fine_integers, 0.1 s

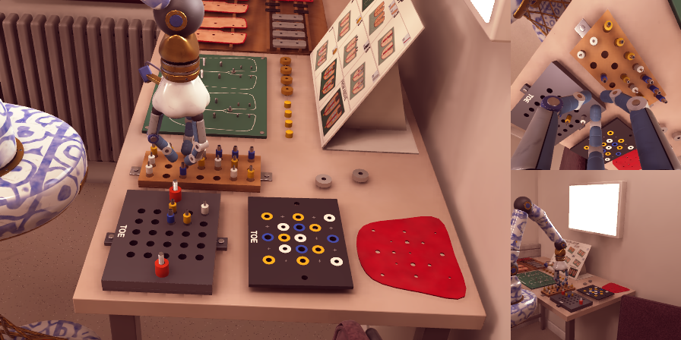R 406 23 84, 0 0 -100, 96 29 0, 16, tips 0 -16 146, 14 8 147, -14 8 146. Base. Camera 513 -882 702, 1 81 -58, 100 1 4
40568,2309,8402,18745,25190,22,1634,0,-1621,14628,1377,825,14652,-1421,785,14649,0,0,0

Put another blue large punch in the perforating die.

40218,4572,6781,20455,23820,19,1609,0,-1631,14628,1383,839,14649,-1427,801,14646,-16,-5,1
